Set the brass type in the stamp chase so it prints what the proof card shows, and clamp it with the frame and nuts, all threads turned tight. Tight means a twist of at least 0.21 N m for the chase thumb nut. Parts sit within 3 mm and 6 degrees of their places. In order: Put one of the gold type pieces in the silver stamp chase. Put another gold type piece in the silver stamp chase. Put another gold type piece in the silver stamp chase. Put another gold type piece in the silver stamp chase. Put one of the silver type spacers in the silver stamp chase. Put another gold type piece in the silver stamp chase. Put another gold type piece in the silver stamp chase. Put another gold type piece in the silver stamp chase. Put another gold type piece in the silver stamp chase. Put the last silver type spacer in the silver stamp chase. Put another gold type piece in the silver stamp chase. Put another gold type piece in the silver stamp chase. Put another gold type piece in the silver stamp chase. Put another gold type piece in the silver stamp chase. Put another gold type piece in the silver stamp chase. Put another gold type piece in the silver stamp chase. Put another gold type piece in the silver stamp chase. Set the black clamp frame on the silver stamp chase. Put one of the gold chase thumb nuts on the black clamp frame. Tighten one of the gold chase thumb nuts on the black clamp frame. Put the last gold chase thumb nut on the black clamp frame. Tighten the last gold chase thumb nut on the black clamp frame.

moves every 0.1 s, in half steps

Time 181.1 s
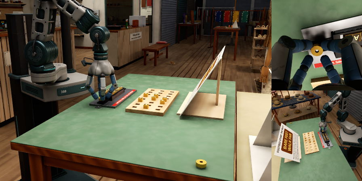C516 R462589549500600500594500533032t500474658i526500657m500525658r475500658e407478561

R500500500500378500500
R500500500500380500500
R500500500499380501500
R500498500499378501500
R500498500500378500500
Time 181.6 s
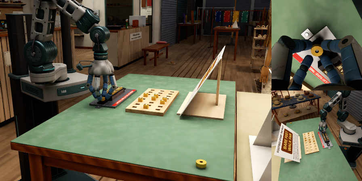C516 R462589549500600500513500599032t500474658i526500657m500525658r475500658e407478561

R500502500500378500500
R500504500500378500500
R500508500500384500500
R500510500500394500500
R500508500500424500500t500506499i495500500m500495500r505500500
